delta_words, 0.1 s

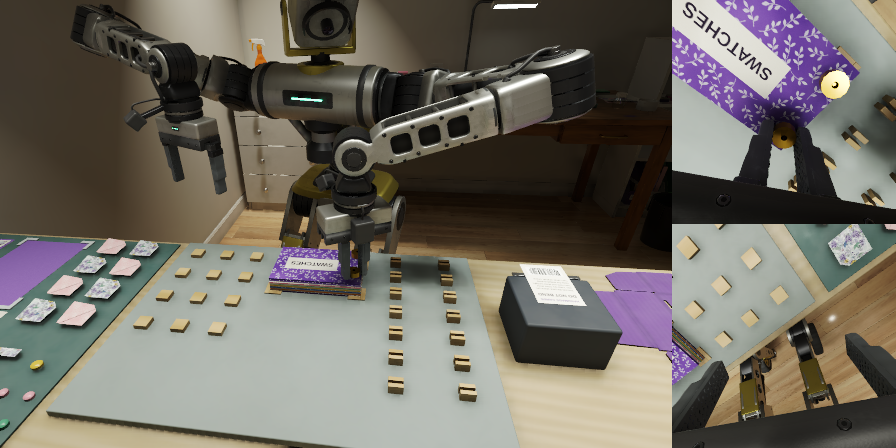R -271 285 681, 0 100 0, -85 0 53, 110. L 22 392 532, 0 100 0, 94 0 34, 21. Base. Camera 445, -1 49 87, 100 2 0

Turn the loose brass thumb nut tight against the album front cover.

R right 0 L right 0 cw 27 close 11 B500500500
